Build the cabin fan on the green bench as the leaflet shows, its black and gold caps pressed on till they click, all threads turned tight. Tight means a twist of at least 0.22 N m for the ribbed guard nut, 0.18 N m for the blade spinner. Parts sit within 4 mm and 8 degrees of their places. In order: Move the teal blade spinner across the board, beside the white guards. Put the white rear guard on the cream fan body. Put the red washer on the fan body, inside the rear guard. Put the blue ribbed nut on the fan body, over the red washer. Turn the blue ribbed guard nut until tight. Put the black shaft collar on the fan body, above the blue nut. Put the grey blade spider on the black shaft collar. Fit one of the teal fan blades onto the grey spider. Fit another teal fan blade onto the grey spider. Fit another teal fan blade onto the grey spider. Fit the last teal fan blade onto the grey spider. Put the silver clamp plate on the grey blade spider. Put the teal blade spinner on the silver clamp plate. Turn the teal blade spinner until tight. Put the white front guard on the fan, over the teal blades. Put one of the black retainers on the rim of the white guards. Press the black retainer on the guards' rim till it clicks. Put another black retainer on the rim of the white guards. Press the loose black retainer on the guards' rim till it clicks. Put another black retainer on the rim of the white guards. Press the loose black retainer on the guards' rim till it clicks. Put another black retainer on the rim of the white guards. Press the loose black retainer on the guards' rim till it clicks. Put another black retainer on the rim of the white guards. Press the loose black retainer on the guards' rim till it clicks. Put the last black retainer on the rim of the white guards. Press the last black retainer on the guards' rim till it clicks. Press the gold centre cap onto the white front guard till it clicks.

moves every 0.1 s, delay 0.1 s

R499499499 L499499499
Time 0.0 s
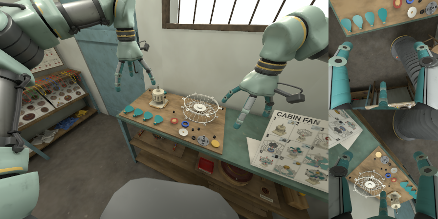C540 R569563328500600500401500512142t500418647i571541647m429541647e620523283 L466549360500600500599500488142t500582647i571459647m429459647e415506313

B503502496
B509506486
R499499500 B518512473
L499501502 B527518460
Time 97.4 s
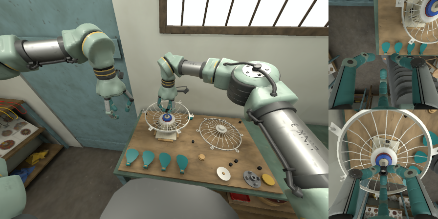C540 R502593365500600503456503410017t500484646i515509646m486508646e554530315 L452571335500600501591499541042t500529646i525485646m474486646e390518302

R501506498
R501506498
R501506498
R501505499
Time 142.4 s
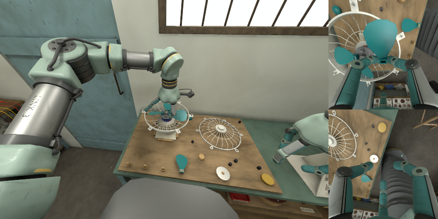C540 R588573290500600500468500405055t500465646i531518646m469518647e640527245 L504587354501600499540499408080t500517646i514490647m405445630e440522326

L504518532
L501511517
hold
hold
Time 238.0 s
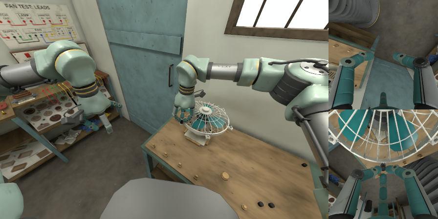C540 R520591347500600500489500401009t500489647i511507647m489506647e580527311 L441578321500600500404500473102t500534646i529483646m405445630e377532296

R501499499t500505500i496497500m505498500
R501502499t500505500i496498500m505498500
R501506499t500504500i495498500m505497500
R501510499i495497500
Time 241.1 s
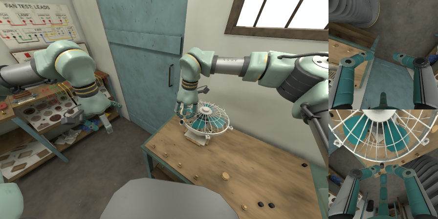C540 R524582346500600500484500401033t500474647i521511647m480513647e584521307 L441578321500600500404500473102t500534646i529483646m405445630e377532296

R557474485500510500500t500493500i508505500m491504500
R564488484500510500500m497501500
R567499483500511500500
R567506483500511500500i500501500
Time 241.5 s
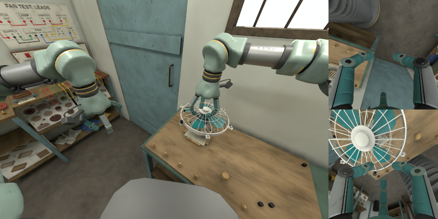C540 R544576342500600501472501404050t500467647i529516647m472517647e600518298 L441578321500600500404500473102t500534646i529483646m405445630e377532296

R567510483500512500500t500501500i499500500m500499500
R566513483500512500500i499500500
R566516483499513500500
R565518483499513500500
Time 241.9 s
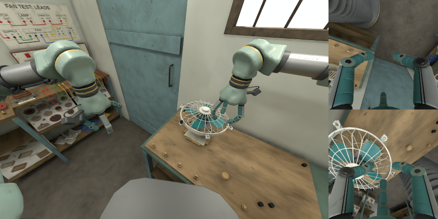C540 R564580338499600501461501408049t500468647i528516647m472516647e613521289 L441578322500600500404500473102t500534646i529483646m405445630e377532296

R565520484499513499500
R564521483500513499500
R564522484500513499500
R563522484500513500500
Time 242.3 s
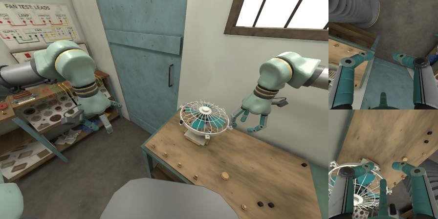C540 R589588332500600500445500416048t500468647i528516647m472516647e629528273 L441578322500600500404500473102t500534646i529483646m405445630e377532296

R563522484500514500500e522516466
R563523484500514500500
R563523484500513499500
R562524484500513499500
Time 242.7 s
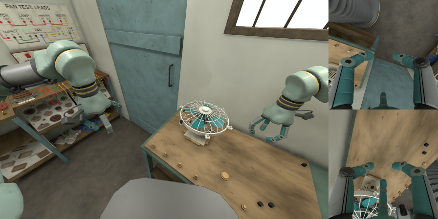C540 R608595328499600500434500425048t500468647i528516647m472516647e635533264 L441578322500600500404500473102t500534646i529483646m405445630e377532296

R562525484500513499500
R562526484500513499500
R561526484500513500500
R561526484500512500500
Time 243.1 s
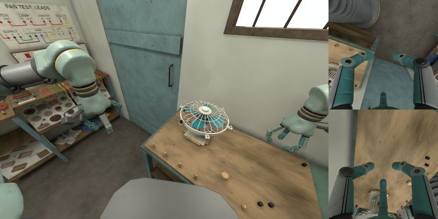C540 R632605323499600500422500438048t500468647i528516647m472516647e641541253 L441577322500600500404500473102t500534646i529483646m405445630e377532296

R561526484500512499500
R561527484500511499500
R560528484500511499500
R559530485501510499500
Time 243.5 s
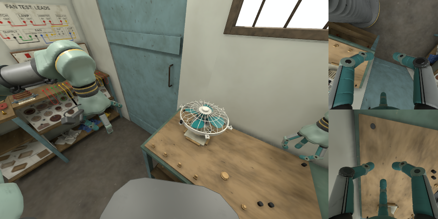C540 R653615318499600500414499449048t500468647i528516647m472516647e642546249 L441577322500600500404500473102t500534646i529483646m405445630e377532296

R558531485501510499500e498510509
R551532486500509499500e497512515
R542531489500508499500
R528525492
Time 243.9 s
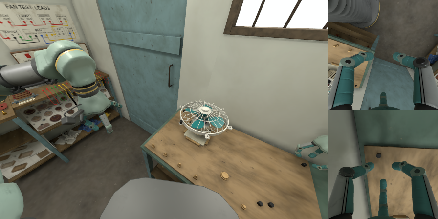C540 R671627314499600500409499458048t500468647i528516647m472516647e641550253 L441578322500600500404500473102t500534646i529483646m405445630e376532296

R514515496
R505505498501501499500
R500499499
hold
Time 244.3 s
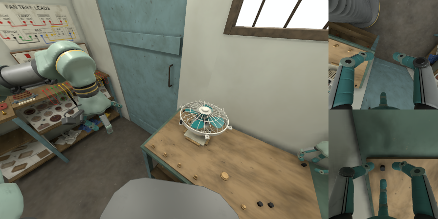C540 R676631313500600500408500461048t500468647i528516647m472516647e641552254 L441578322499600500404499473102t500534646i529483646m405445630e376532296

hold
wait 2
R497498499
R496497500
hold
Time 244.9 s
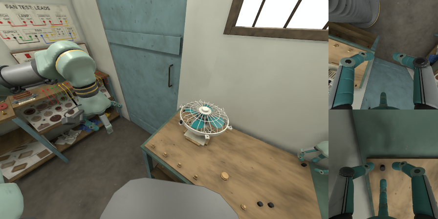C540 R675631313500600500408500461048t500468647i528516647m472516647e641552254 L441578322500600500404500473102t500534646i529483646m405445630e376532296

hold
R498498499
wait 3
R498506501t500509500i493496500m508496500
R498514503t500513500i490494500m511494500
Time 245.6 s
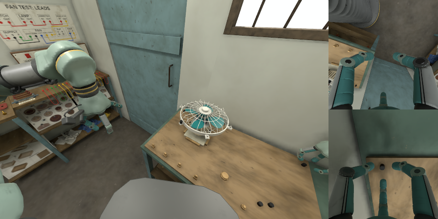C540 R675631314500600500408500461048t500468647i528516647m472516647e641552254 L441578322500600500404500473102t500534646i529483646m405445630e376532296

R498518503499500500500t500513500i489494500m511494500
R499516501t500513500i489494500m511493500
R499510499t500506500i491495500m505497500
Rt500506500i495497500m505497500
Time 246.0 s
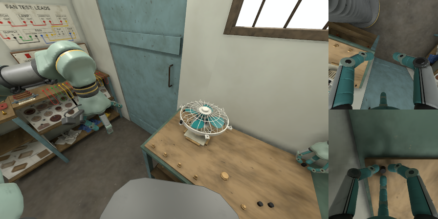C540 R675637314500600499408500461018t500484647i515509647m484509647e640555257 L441578322500600500404500473102t500534646i529483646m405445630e376532296

Rt500503499i498499499m503498499
Rt500507497i493496496m509495496
Rt500511494i487493492m514492492
Rt500512494i486492491m515491491
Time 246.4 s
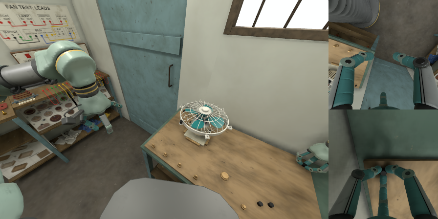C540 R675637314500600500408500461011t500488646i512507646m488507647e640556257 L441578322500600500404500473102t500534646i529483646m405445630e377532296

Ri486492491m515492491
Rt500511494i485492491m515492491
hold
R497496500
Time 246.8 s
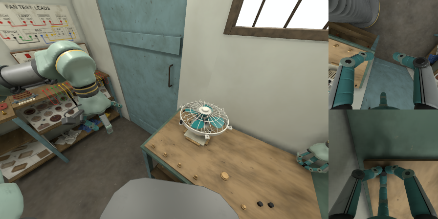C540 R675638314500600499408500461009t500489646i511506645m488507646e640556257 L441578322500600500404500473102t500534646i529483646m405445630e376532296

R492488504
R484479509
R471471518
R460467525m516492491
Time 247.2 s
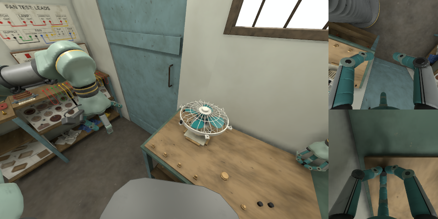C540 R672634317500600500408500461009t500489646i511506645m488507646e640553257 L441578322499600500404499473102t500534646i529483646m405445630e376532296

R453465530
R450466532
R450466532
R450467532
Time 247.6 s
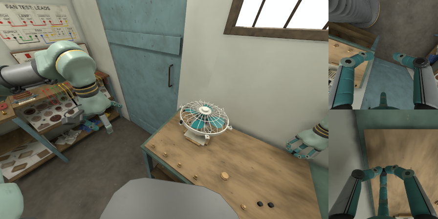C540 R656623327500600500408500461009t500489646i511506645m489507646e639547261 L441578322499600500404500473102t500534646i529483646m405445630e377532296

R449467532e487482526
R449468532e484481530
R449468532
R449469532
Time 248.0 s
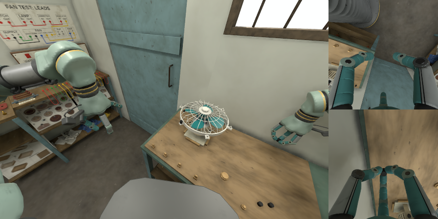C540 R639612338500600500408500461009t500489646i511506645m489507646e634541269 L441578322499600500404499473102t500534646i529483646m405445630e377533296

R449469533
R448470533
R448470533
R448471533
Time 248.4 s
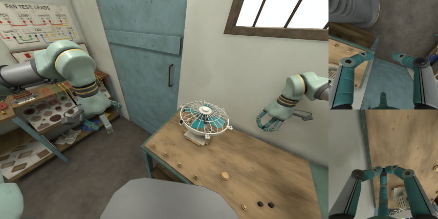C540 R622602349500600499408500461009t500489646i511506645m489507646e626535280 L441577322500600500404500473102t500534646i529483646m405445630e377532296

R448472533
R448473533
R448474534
R447477534
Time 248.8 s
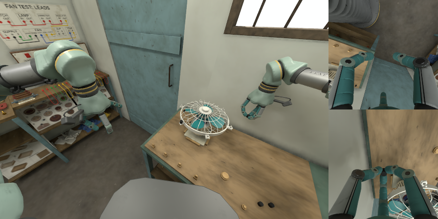C540 R604593360500600499408500461009t500489646i511506645m489507646e614530292 L441578321500600500404500473102t500534646i529483646m405445630e377532296

R447482534
R450490531
R463503523
R477514514
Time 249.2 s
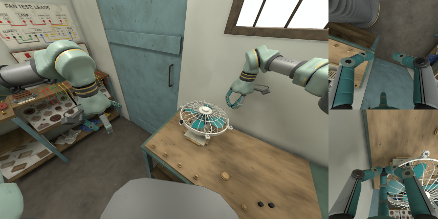C540 R587587372500600499408500461009t500489646i511506645m489507646e598529303 L441578321500600500404500473102t500534646i529483646m405445630e377532296

R490514505
R497508501501500501500
hold
hold
